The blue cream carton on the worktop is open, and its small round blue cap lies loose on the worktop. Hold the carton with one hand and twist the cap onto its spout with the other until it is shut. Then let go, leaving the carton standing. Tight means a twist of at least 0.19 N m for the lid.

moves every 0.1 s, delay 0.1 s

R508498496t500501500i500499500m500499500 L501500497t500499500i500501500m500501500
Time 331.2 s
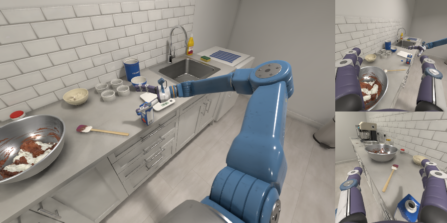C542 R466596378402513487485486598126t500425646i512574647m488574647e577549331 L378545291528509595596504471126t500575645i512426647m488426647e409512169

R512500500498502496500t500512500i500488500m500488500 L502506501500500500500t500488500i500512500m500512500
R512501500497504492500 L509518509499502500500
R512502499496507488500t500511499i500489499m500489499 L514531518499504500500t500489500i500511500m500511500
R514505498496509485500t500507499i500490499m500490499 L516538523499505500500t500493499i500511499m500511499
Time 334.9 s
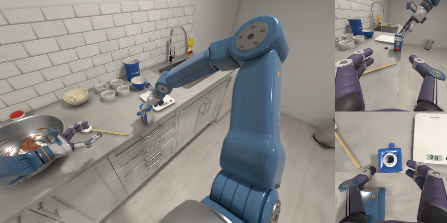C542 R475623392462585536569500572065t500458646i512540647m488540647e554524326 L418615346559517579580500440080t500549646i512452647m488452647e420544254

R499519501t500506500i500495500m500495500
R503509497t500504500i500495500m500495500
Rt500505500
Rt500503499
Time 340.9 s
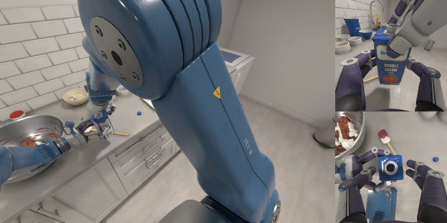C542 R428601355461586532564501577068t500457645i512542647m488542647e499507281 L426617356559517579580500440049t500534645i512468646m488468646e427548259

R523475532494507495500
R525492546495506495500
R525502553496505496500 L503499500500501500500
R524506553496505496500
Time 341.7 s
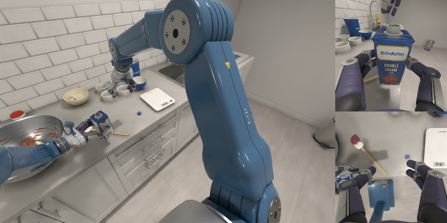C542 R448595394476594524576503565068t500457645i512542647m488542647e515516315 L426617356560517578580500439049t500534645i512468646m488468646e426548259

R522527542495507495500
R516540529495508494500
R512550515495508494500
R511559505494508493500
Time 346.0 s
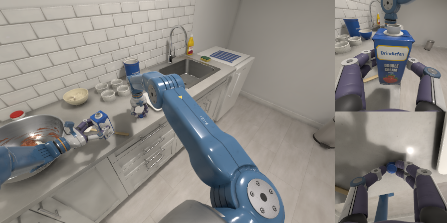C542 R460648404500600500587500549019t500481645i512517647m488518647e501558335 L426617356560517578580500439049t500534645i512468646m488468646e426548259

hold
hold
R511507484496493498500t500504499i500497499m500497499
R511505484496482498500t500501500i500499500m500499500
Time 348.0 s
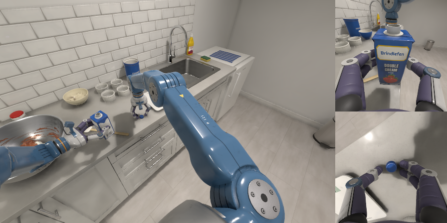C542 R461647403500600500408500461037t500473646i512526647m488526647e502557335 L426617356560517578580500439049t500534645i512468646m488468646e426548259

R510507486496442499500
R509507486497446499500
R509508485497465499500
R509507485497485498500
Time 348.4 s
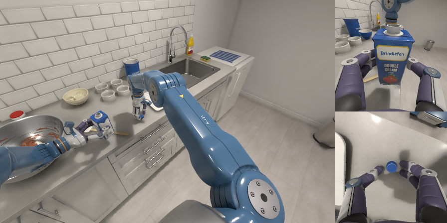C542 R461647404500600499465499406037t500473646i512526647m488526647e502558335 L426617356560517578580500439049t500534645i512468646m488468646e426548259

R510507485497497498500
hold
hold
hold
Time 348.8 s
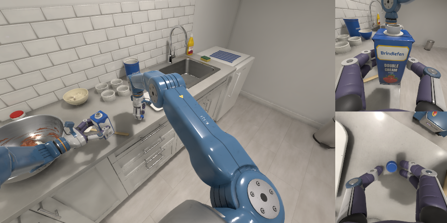C542 R461647404500600499468499405037t500473646i512526647m488526647e502558335 L426617356560517578580500439049t500534645i512468646m488468646e426548259

hold
R510507484
hold
hold
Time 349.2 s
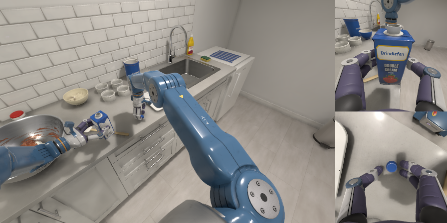C542 R461647404500600499468499405037t500473646i512526647m488526647e502558335 L426617356560517578580500439049t500534645i512468646m488468646e426548259

hold
R511510483498500498500t500512500i500488500m500488500
R512512483t500504499i500497499m500496499
Rt500504499i500496499m500495499
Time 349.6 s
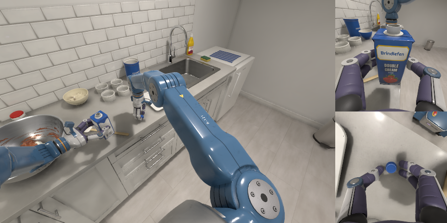C542 R461648403500600499468499405027t500478646i512522647m488522647e502557335 L426617356560517578580500439049t500534645i512468646m488468646e426548259

R510508486t500503499i500497499m500497499
Rt500507499i500494499m500494499
Rt500511497i500491498m500491498
Rt500513496i500491498m500489497
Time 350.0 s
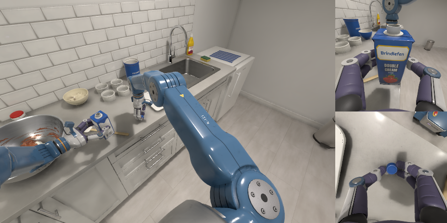C542 R461649403500600499468499405020t500481645i512517646m488519646e502557335 L426617356560517578580500439049t500534645i512468646m488468646e426548259

hold
Rm500489497
Rm500489496
R510505486
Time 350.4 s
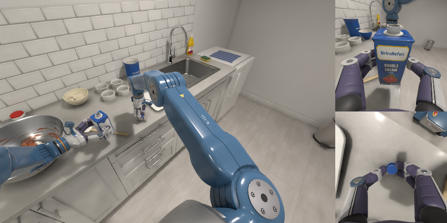C542 R461649403500600499468499405018t500482645i512516646m488518646e502557335 L426617356560517578580500439049t500534645i512468646m488468646e426548259

R509494486498497499500
R509479487498493499500
R509463486498488499500
R510453485499486498500
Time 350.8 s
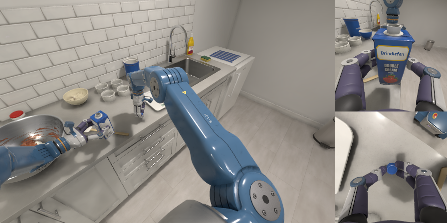C542 R461641403500600500474500403018t500482645i512516646m488518646e504553334 L426617356560517578580500439049t500534645i512468646m488468646e426548259

R510449485499485498500
R509448486498484498500
R509449486498484498500
R508450485498484497500
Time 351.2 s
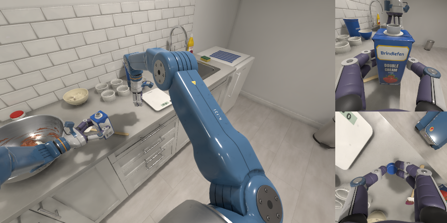C542 R462618402500600501496501400018t500482645i512516646m488518646e507540331 L426617356560517578580500439049t500534645i512468646m488468646e426548259

R504451481498483497500
R498455476498483498500
R488466466498483498500
R478480457499485498500
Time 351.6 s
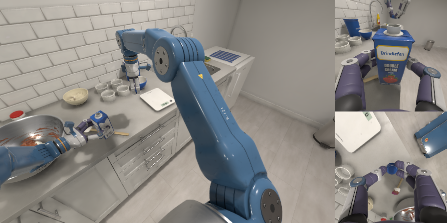C542 R460596397500600502520502402018t500482645i512516646m488518646e508530325 L426617356560517578580500439049t500534645i512468646m488468646e426548259

R470491451500486499500
R468498451500488499500
R466501450499489499500
R466501451499490500500
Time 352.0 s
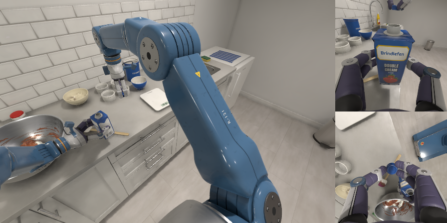C542 R446591380501600504539503408018t500482645i512516646m488518646e503522314 L426617356560517578580500439049t500534645i512468646m488468646e426548259

R467501454499490501500
R468500456500490501500
R473501462500491500500
R480503471500493500500
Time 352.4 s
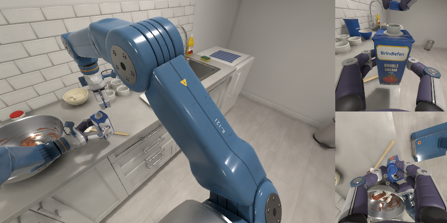C542 R432592362502600504551502414018t500482645i512516646m488518646e493520302 L426617356560517578580500439049t500534645i512468646m488468646e426548259

R488506480
R495508489499498501500
R500506494
hold
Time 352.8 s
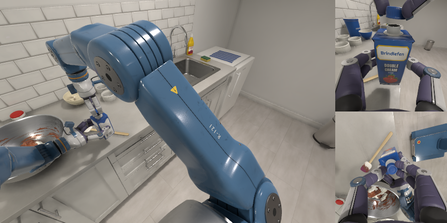C542 R426595356502600503556502417018t500482645i512516646m488518646e489520297 L426617356560517578580500439049t500534645i512468646m488468646e426548259

hold
hold
hold
hold
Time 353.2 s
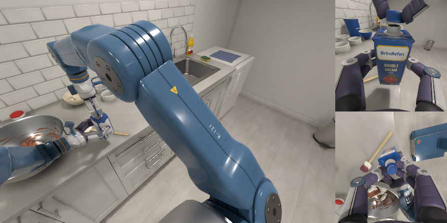C542 R426595356501600503556502417018t500482645i512516646m488518646e489520297 L426617356560517578580500439049t500534645i512468646m488468646e426548259

R502498499
hold
hold
hold
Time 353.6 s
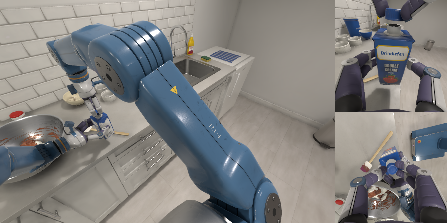C542 R426595357501600503556502417018t500482645i512516646m488518646e489521298 L426617356560517578580500439049t500534645i512468646m488468646e426548259

R502500497
R502502497
R502503498
R502504497
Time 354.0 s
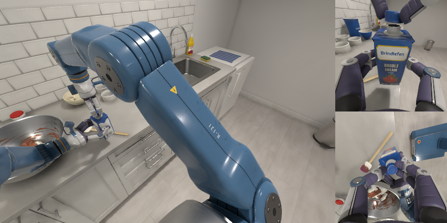C542 R426596357501600503556502417018t500482645i512516646m488518646e489521298 L426617356560517578580500439049t500534645i512468646m488468646e426548259

R502503497
R502502497
R502502497
R502502497
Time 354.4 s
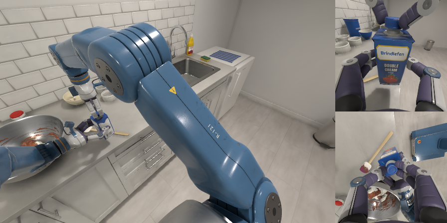C542 R426597357501600503556502417018t500482645i512516646m488518646e488521298 L426617356560517578580500439049t500534645i512468646m488468646e426548259

hold
hold
hold
R502500497501507501500t500519491i500488495m500484494
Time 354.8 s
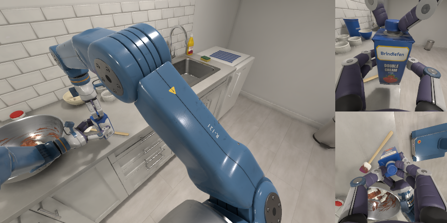C542 R426598357501600503556502417018t500482645i512516646m488518646e488521298 L426617356560517578580500439049t500534645i512468646m488468646e426548259

R502501498501517501500t500524488i500483493m500480492
R503501498501534501500t500525488m500479492
R503500497500549502500t500525488i500483493m500478491
R503500497501557503500t500525487m500477490
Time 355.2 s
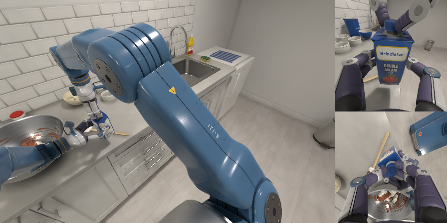C542 R426598357501600503525503403017t500483645i512515645m488518646e488521298 L426617356560517578580500439049t500534645i512468646m488467646e426548259

R503500497501559503500
R503500497501558502500i500482493m500477491
R502500497501558502500
R502500497501559502500
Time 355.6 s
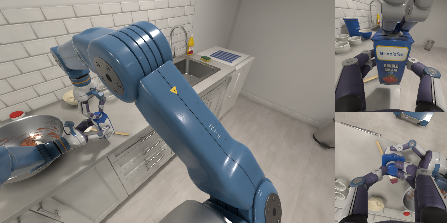C542 R426598357501600504446503416016t500483644i512515645m488518646e489521298 L426617356560517578580500439049t500533645i512467646m488467646e426549259

R502500497501559502500
R502500497501558503500
R502500497501559503500
R502500497501558502500
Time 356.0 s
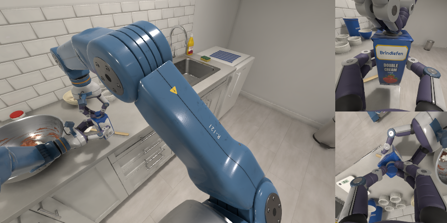C542 R427599357501600504401501484016t500483644i512515645m488518646e489521297 L426617356560517578580499439049t500533645i512467647m488467646e426549259

R502500497501557502500
R502500497501559502500
R501500496501558502500
R501500496501559502500
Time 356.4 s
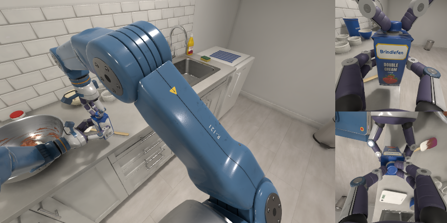C542 R427599356501600504422499562016t500483644i512515645m488518646e488521297 L426617356560518578579499439049t500533645i512467647m488467646e426548259

R501500497501558503500
R502500497501559503500t500524488i500483493m500477490
R502500497501559503500
R502500497500558502500
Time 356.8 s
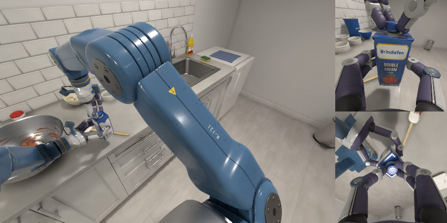C542 R426599356502600504492496600016t500484644i512515645m488519647e488521297 L426617356560518578579500439049t500534645i512468647m488467646e426548259

R501500497500558502500
R502500498501558502500
R502500498501558502500
R502500497501559503500
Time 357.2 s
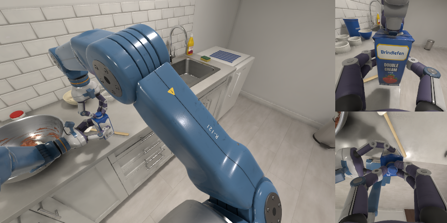C542 R426599357502600503575496566016t500484644i512515645m488519646e488522298 L426617356560518578579500439049t500534645i512468647m488467646e426548259

R502500497501558503500
R502499497501547502500 Lt500486498i500512497m500513497
R503500497500535501500i500489495m500474489
R503500497500519501500t500523489i500495498
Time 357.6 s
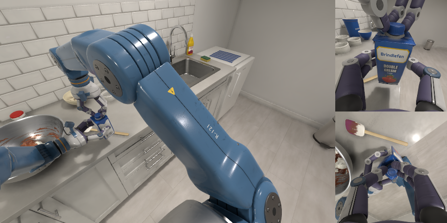C542 R426599357501600503600498509011t500485644i512505642m488520647e488522298 L426617356560517578579500439049t500535645i512469646m488468646e426548259

Rt500520490i500505503m500474489 Lt500484497i500509498
Rt500519491i500508504m500476490
Rt500518492m500476491
Rt500513494i500504501m500481493
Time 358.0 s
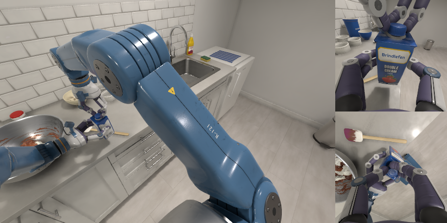C542 R426599357501600503600499499011t500486644i512506643m488522647e488522298 L426617356560517578579500439049t500535646i512470646m488468646e426548259

R502499497t500504498i500499499m500493498
R502498496t500499500i500498499m500501500
Rt500497500i500501499m500503500
R503498494500499500500t500496500i500504500m500504500
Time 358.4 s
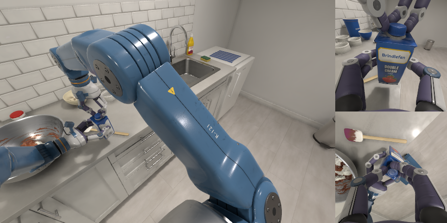C542 R426599357501600503600499499014t500484644i512506642m488523647e488522298 L426617356560517578579500439049t500535646i512470646m488468646e426548259

R503499494500493500500t500493501i500515503m500504500
R503499494500487499500t500492501i500519505m500500499
R502499495500488500500t500493501i500520505m500498500
Rt500497501i500512503m500497500
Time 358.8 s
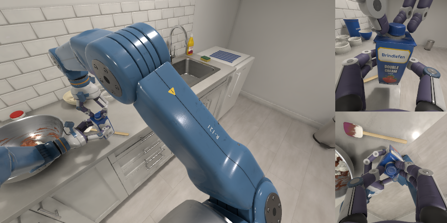C542 R426599356502600503599498510030t500476645i512520645m488526647e488521297 L426617356560517578580500439049t500535646i512469646m488468646e426548259

Rt500500501i500502500
Rt500502500i500497500
Rt500506500i500493500m500494500
R503500496500501500500t500506500i500489500
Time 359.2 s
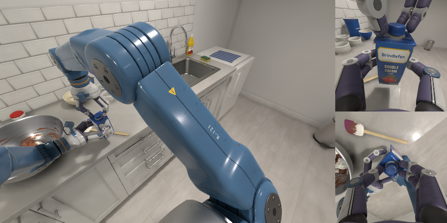C542 R426599355501600503599498512032t500475646i512525647m488523647e488521297 L426617356560517578580500439049t500535646i512469646m488468646e426548259

R503501495t500506500i500494500m500494500
R503500495500501500500t500506500i500494500m500494500
Rt500506498i500496499m500496499
Rt500516493i500488495m500488495
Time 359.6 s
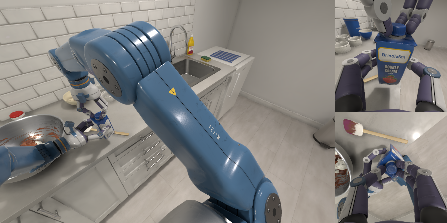C542 R426599355502600503599498511020t500480646i512518647m488517647e488521296 L426617356560517578580500439049t500535646i512469646m488468646e426548259

Rt500524488i500482492m500482492
Rt500521490i500484493m500485493
Rt500521491i500483494m500485494
Rt500522490i500482493m500485494
